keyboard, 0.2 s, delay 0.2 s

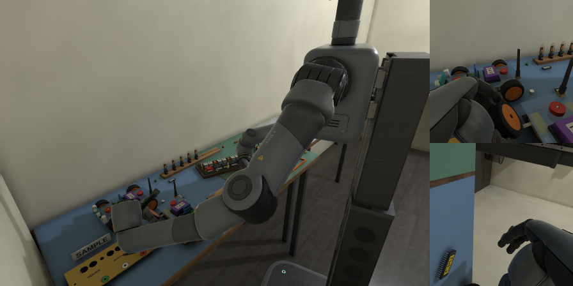R 71 557 730, -64 43 -64, 71 2 -70, 74, tips 17 1 124, 28 92 125, 6 92 124, -13 40 67. L -248 576 636, 35 85 40, 75 1 -67, 43, tips 16 -17 123, 27 -86 125, 6 -67 122, -13 -42 57. Base. Camera 632, -1 42 91, 100 4 0

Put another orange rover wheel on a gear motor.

L> d2 f2 s1 k2 j2 x11 thumb 0 5 1 index 0 -2 0 middle 0 -2 0
